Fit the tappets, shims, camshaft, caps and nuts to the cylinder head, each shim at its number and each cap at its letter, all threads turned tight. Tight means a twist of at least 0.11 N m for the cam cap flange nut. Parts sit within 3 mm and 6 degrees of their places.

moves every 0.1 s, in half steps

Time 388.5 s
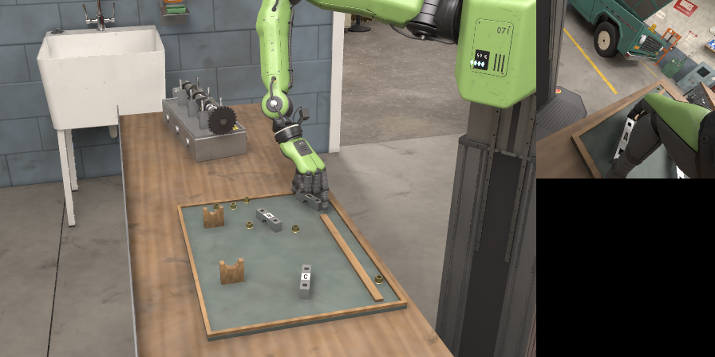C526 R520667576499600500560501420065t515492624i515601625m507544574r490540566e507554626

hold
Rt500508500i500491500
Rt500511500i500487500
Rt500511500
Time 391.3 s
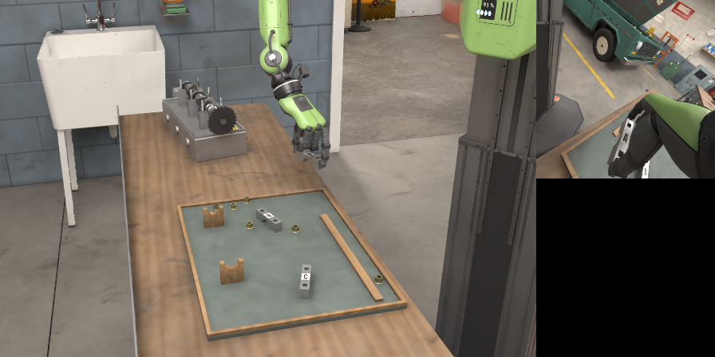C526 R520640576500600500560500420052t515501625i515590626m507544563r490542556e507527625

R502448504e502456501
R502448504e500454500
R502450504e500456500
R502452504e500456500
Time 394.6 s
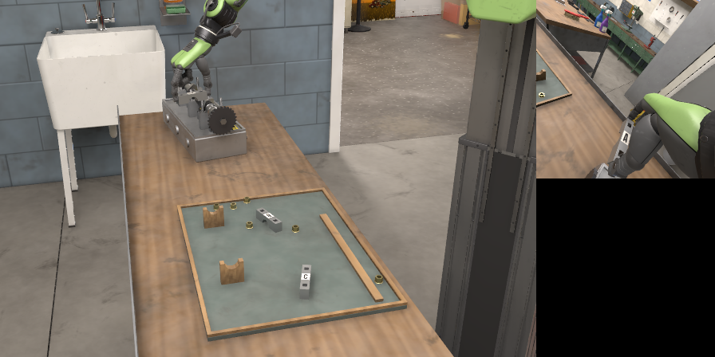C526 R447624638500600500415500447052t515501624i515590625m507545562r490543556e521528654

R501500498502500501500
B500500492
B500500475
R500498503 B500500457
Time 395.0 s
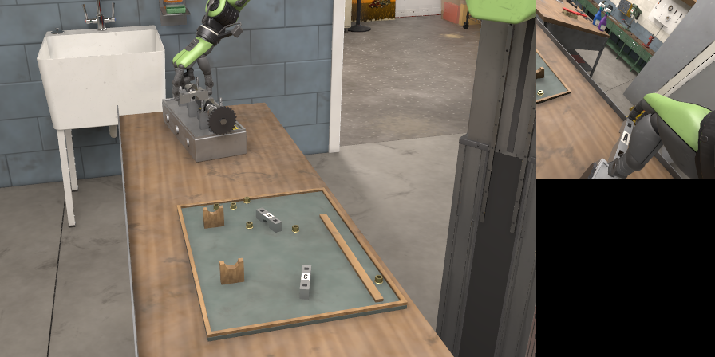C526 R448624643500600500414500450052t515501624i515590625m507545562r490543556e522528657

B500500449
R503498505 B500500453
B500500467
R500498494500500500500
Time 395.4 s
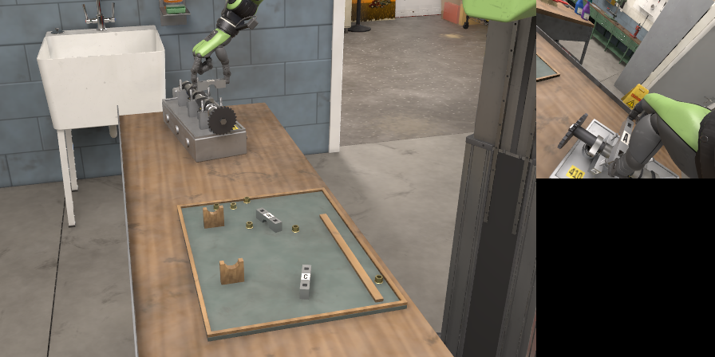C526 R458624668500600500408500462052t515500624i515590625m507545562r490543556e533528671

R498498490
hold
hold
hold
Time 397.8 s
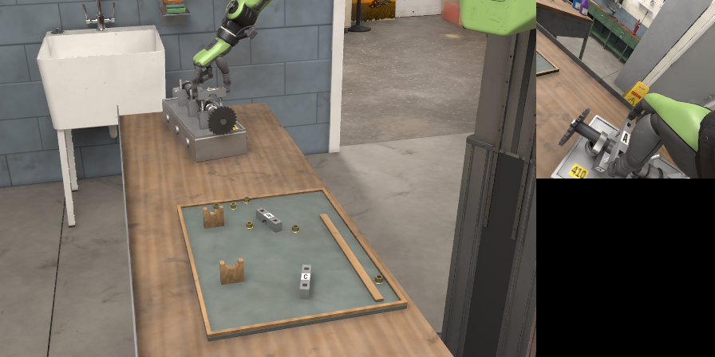C526 R457630666501600501407501463052t515500625i516590626m507545562r490543556e532534670

hold
hold
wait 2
R501502498t502515501i500486500
R500504500
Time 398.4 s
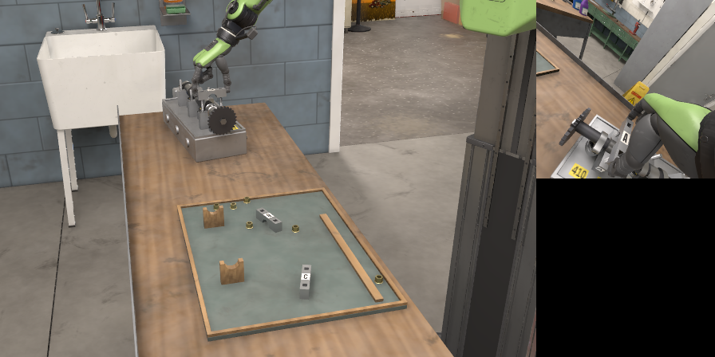C526 R457631666501600501407501463052t515501625i515590626m507545562r490543556e532534670

R500506500
R500506500
R500506500
R500506500
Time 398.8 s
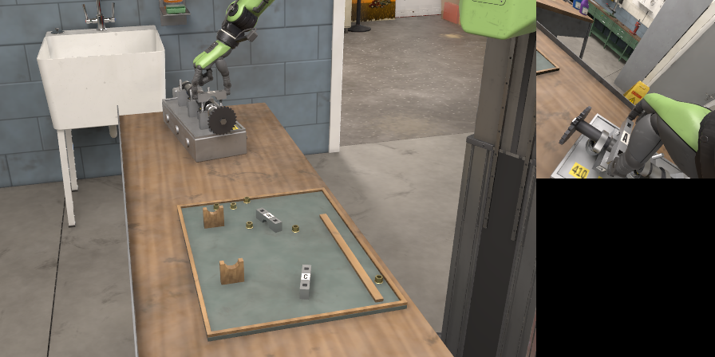C526 R457632666501600501407501463052t516501625i515590626m507545562r490543556e532535670

R501508498
R500508497
R500508500t500515500
R500510500
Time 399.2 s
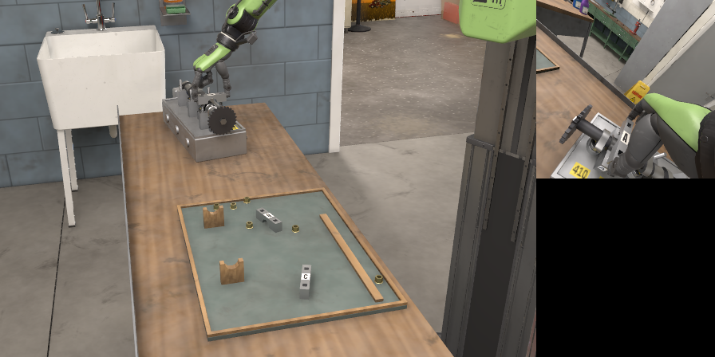C526 R457634666501600501407501462052t516501625i515590626m507545562r490543556e532537670

R501510498
R501510498
R500508500
R500510500
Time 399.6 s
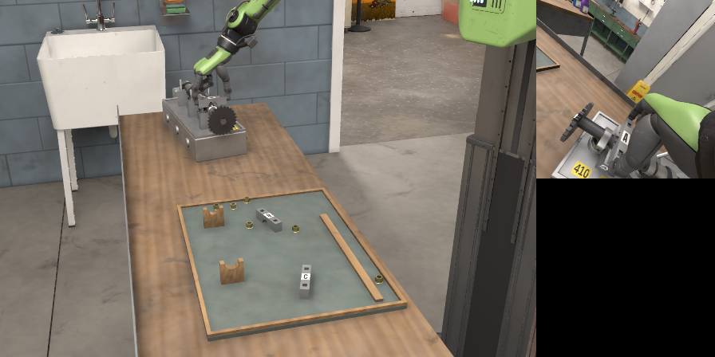C526 R457636666501600501407501462052t515501625i515591626m507545562r490543556e532539670

R500510500
R500508500
R500506500
R500506500t499515501
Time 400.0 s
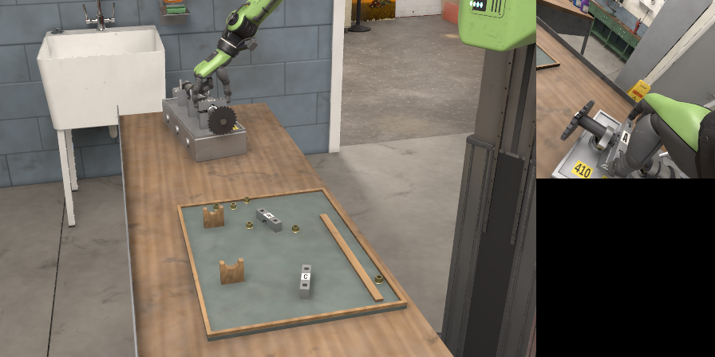C526 R457638666501600501407501462052t516501625i515591626m507545562r490543556e532541670

R500506500
R500506500
R500506500
hold
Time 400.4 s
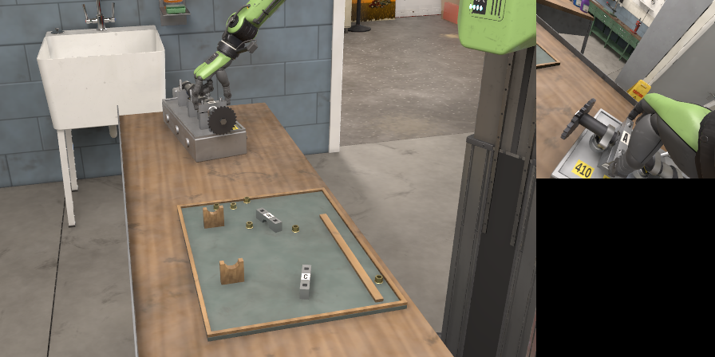C526 R457639666501600501407501462052t514501625i515591626m507545562r490543556e532543670

R500502500
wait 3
Rt500510501i500491501
Rt500502500i500498500
Rt500499500i500501500
Rt500497500i500502500
Rt500497500i500503500
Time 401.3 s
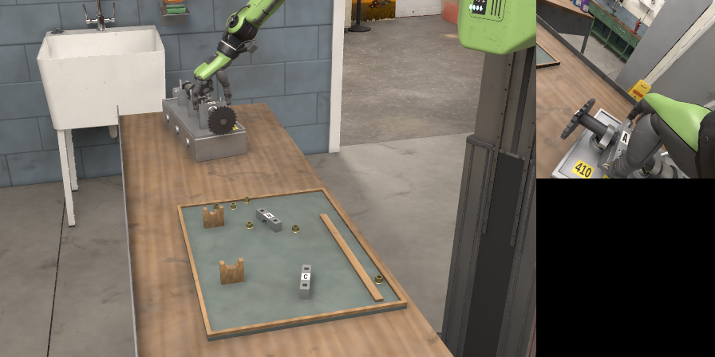C526 R457640666501600501407501462056t515499625i515593626m507545562r490543556e532543670

Rt500496500i500504500
R501502498t500498500i500505500m500499503r500499503
Rm500498507r500498506
Rt500499500i500502500m500499509r500497507
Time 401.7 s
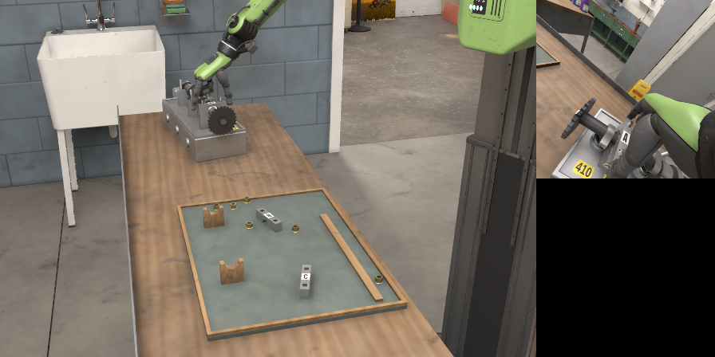C526 R457640666501600501407501463061t514495625i515599626m507543567r490541560e532543670

Rm500499507r500498506
Rm500500505r500499504
hold
hold
R498498499m500501501r500500501
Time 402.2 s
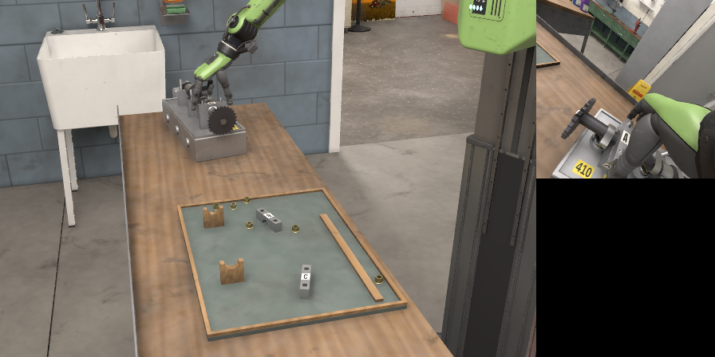C526 R457640666501600501407501463062t514494625i515599626m507543573r490540565e532543670

R498486499e500486500
R500470500e500470500
R503458500e500458500
R503456500e502456501
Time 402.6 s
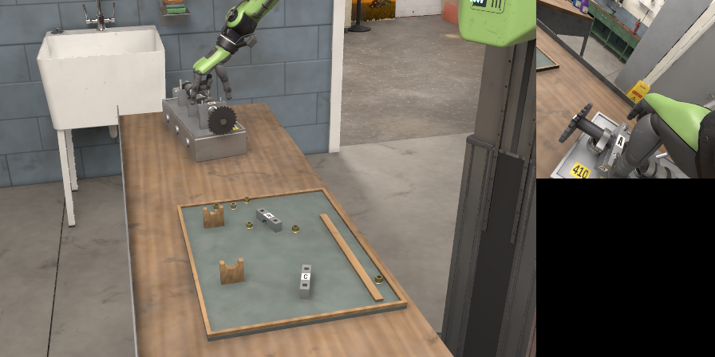C526 R457634666501600501407501462062t514494625i515599626m507544574r490540566e532538670

R503464500e502464501
R501482498e502480501
hold
hold
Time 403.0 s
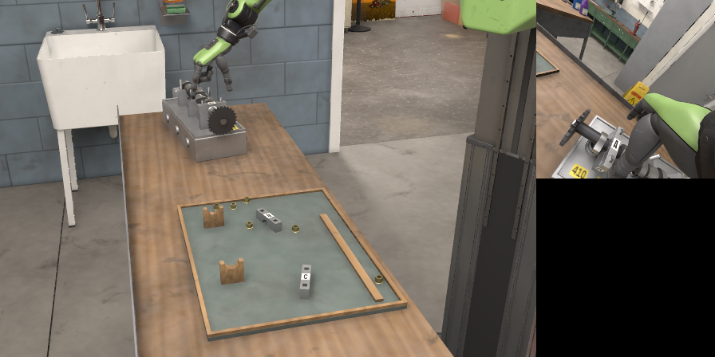C526 R457630666501600501407501463062t514494625i515599626m507544574r490540566e532533670

hold
R500498500
Rt500502500i500498500
R502494494503488500500t500510500i500489500
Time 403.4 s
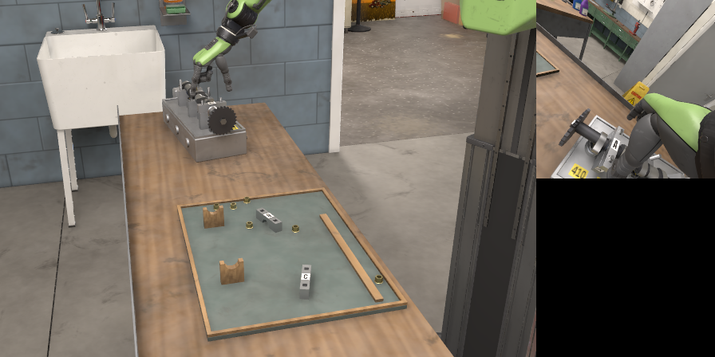C526 R457630666501600501408501462061t515495625i515597626m507544574r490540566e532533670

R503488490504474498500t500511500i500489500
R506484487505468497500t500510500i500490500
R507484485504466495500t500510500i500490500
R509482484504464495500t500510500i500489500
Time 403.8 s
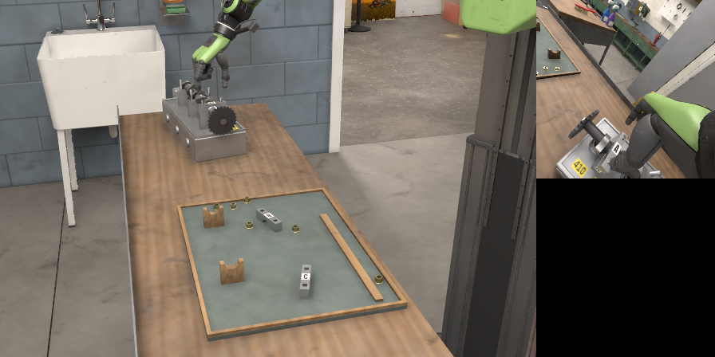C526 R458627663502600504417504444043t515507625i515585626m507544574r490540566e530531669

R509482487503464497500t500509500i500490500
R510480488503464497500t500508500i500488500
R510478488503466497500t500509500i500487500
R512478486501466498500t500509500i500493500
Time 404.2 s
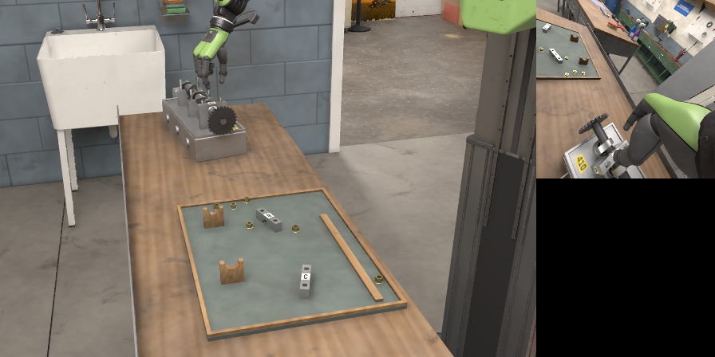C526 R460622661503600507437507422022t514519625i515568626m507544574r490540566e528530666

R512478486500466497500t500510500i500494500
R510478488500464497500t501503499i501494499
R510476488500464497500t500502500i500498500
R510476488498464499500t500503500
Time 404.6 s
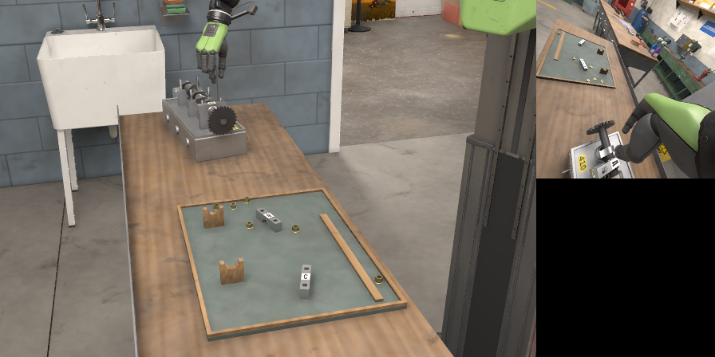C526 R463618658503600508460508409014t515525625i515564626m507544574r490540566e526528664

R512474486498464499500
R513474488497466500500
R515472489497466500500
R515472489496466499500
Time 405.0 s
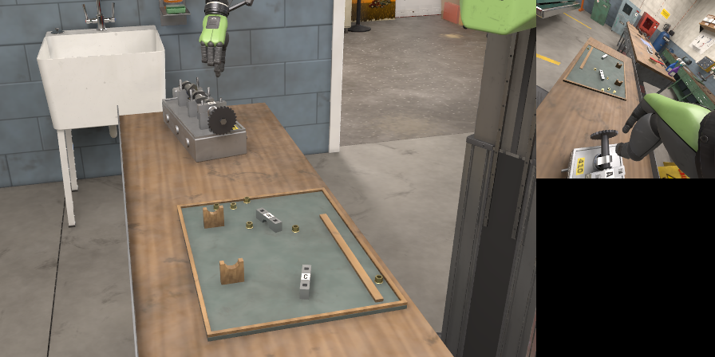C526 R465612656501600506485506401011t515529625i515565626m507544574r490540566e524526662

R516472487496466499500
R513472488493464499500
R513470488493464499500
R511474491494472500500
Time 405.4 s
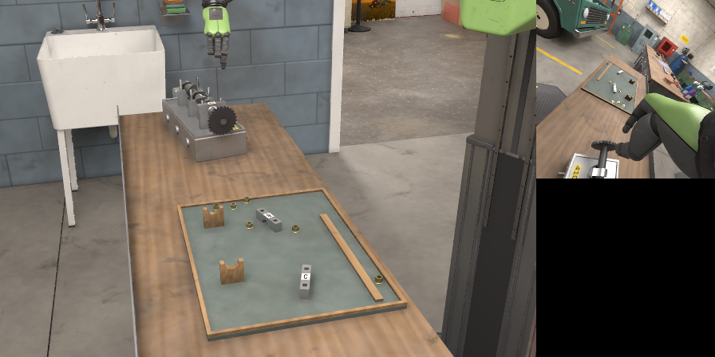C526 R468606653500600501511501401011t515529625i515565626m507544574r490540566e522525659

R509478492496480499500
R508488497498488499500
hold
R501498498
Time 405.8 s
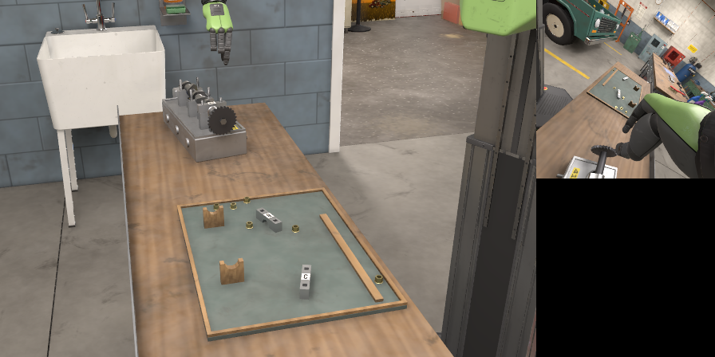C526 R469604652500600500518500402011t515529625i515565626m507544574r490540566e521525658

hold
hold
hold
B500500503
B500500511
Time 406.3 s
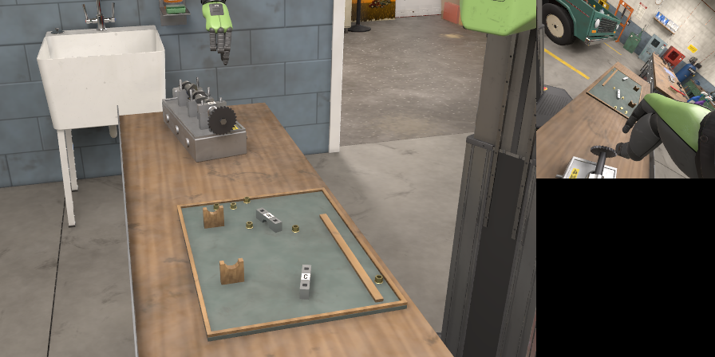C526 R468604652500600500518500402011t515529625i515565626m507544574r490540566e521525657

B500500518
B500500517
hold
R503500500
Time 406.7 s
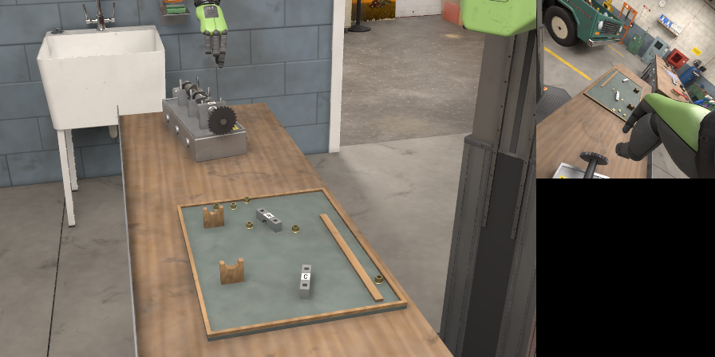C526 R466604645501600500522500402011t515529625i515565626m507544574r490540566e518525653

hold
R503500503499500502500
hold
hold
